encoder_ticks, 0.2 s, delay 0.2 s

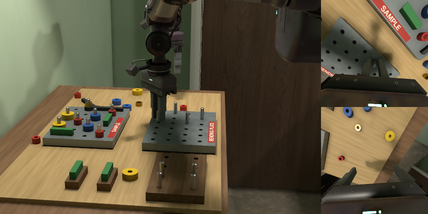R joints 121 61 -134 108 -70 8 -77, 444 -335 119, 0 0 -100, 50 -87 0, 110. L joints 96 6 -113 89 -68 6 33, 444 -22 58, 0 0 -100, 63 -77 0, 20. Torso joints 777. Base. Camera 297 1242 523, 11 -94 -33, -99 -11 0
3425,2746,524,3279,1249,2145,1171,110,3136,2112,760,3058,1279,2115,2418,20,777,0,0,2048

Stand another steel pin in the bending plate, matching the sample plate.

3426,2746,524,3280,1248,2144,1171,110,3165,2128,784,3083,1253,2134,2426,20,777,0,0,2048
